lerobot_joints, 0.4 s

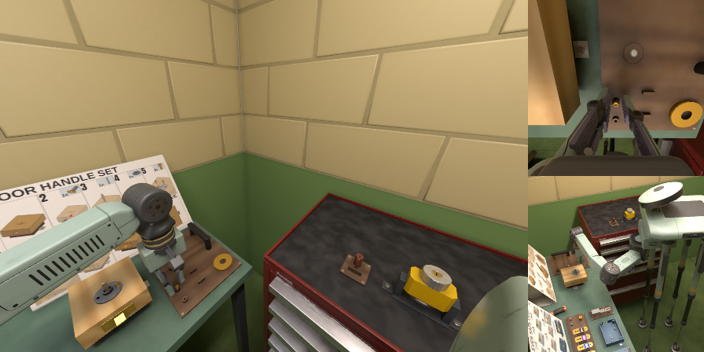R joints -59 103 74 121 70 97 100, 615 -30 30, 0 0 -100, 26 -97 0, 19. Torso joints 619. Base. Camera 232 -52 475, 75 -51 -42, -57 -82 0
{"j1.pos": -58.8, "j2.pos": 103.0, "j3.pos": 73.8, "j4.pos": 121.0, "j5.pos": 70.3, "j6.pos": 96.7, "j7.pos": 99.5, "grip.pos": 16, "t1.pos": 618.8, "forward.pos": 0.0, "left.pos": 0.0, "turn_left.pos": 0.0}

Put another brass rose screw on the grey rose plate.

{"j1.pos": -58.8, "j2.pos": 103.0, "j3.pos": 73.8, "j4.pos": 121.1, "j5.pos": 70.3, "j6.pos": 96.6, "j7.pos": 99.5, "grip.pos": 0, "t1.pos": 618.8, "forward.pos": 0.0, "left.pos": 0.0, "turn_left.pos": 0.0}
